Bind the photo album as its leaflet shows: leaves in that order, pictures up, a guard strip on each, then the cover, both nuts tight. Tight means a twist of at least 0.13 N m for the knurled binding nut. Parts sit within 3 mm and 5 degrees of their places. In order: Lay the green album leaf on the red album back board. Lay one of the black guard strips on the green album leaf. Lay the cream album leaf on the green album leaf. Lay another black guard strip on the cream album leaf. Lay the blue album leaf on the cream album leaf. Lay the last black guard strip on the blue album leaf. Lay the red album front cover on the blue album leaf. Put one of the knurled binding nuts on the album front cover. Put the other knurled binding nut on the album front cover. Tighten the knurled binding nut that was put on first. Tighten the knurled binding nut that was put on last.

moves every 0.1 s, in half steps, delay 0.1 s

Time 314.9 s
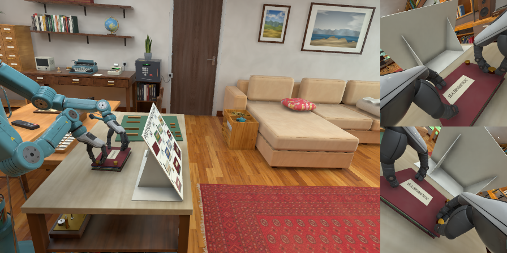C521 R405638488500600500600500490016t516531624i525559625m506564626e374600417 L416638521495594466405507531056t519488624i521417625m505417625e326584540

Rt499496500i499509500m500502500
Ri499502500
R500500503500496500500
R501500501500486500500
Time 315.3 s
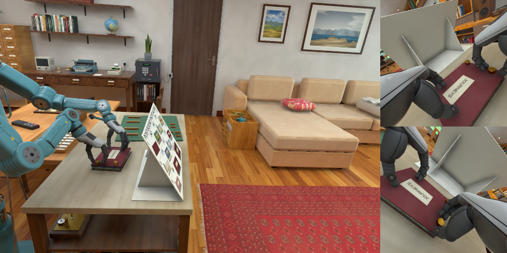C521 R405638488500600500600500491027t515526624i524569625m506568625e374600417 L416638521495594466405507531056t519488624i521417625m505417625e326584540

R501502501500468500500
R501502501500432500500
R501502501500402500500e551466410
R501500499501388501500
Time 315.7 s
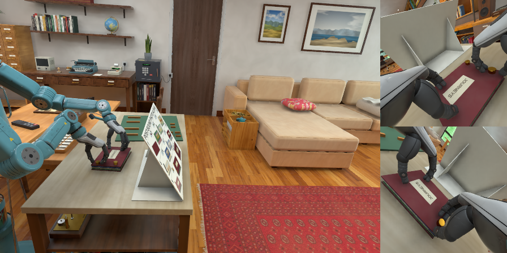C521 R405638488500600500599500517027t515526624i524568625m506567625e377598411 L416638521495594466405507531056t519487624i521417625m505417625e326584540

R501500499500386503500
R500500500500384503500
R500500500501388501500
R503500500503396503500
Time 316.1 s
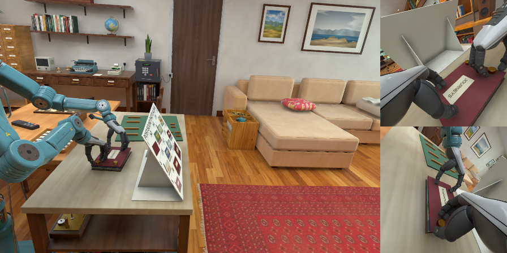C521 R404638488501600498555501584027t515526624i524568625m506567625e389587395 L416638521495594466405507531056t519487624i521417625m505417625e326584540

R503500500501406504500e556432508
R504498502501436501500
R504498502501472501500
hold
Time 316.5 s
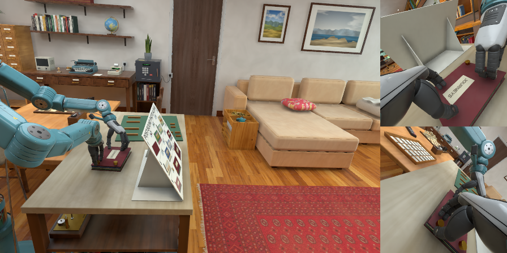C521 R404638488501600500492500600027t515526624i524568625m506567625e400574395 L416638521495594466405507531056t519488624i521417625m505417625e326584540

hold
R501500501500500500500
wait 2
R501502501
R503502503
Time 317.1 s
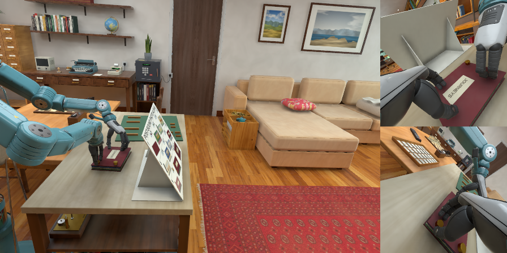C521 R404638488500600500491500600027t515526624i524568625m506567625e400574395 L416638521495594466405507531056t519488624i521417625m505417625e326584540

hold
R501500501
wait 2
R500502497t500503500i500497500m500496500
R502502496t500504500i500496500m500495500
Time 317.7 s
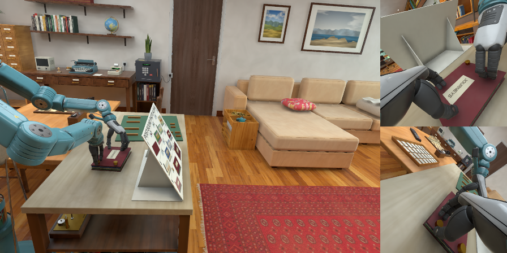C521 R405638488500600500491500600027t515526624i524568625m506567625e400574395 L416638521495594466405507531056t519488624i521417625m505417625e326584540

R502502496i500496500m500495500
Rt500503500i500496500m500495500
Rt500503500i500496500m500495500
Ri500495500m500495500
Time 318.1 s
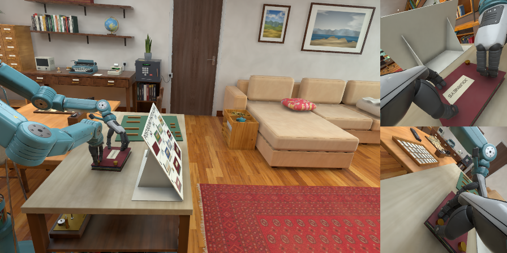C521 R405638487500600500491500600017t515530624i524563625m506561625e400574394 L416638521495594466405507531056t519488624i521417625m505417625e326584540

Rt500498500i500495500m500500499
R500500500500506500500i500495500m500500499
R499502501500536500500t500504499i500498499m500496498e475532488
R500502500499572501500t501515496i499494497m500491497e448564485
